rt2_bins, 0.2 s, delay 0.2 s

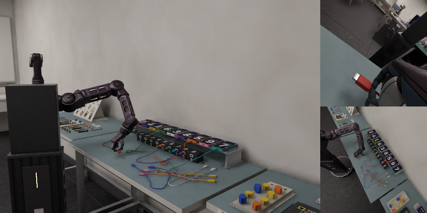R -70 -434 33, 0 0 -100, -27 96 0, 0, tips 15 32 90, 16 44 91, 6 37 53, -8 35 48, -18 34 43. Base. Camera -1610 -302 569, 96 -24 -17, -25 -97 1

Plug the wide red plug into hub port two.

0 130 127 133 128 128 133 255 128 128 128 128 128 128 128 128 128 128 128 128 128 128 128 128 128 128
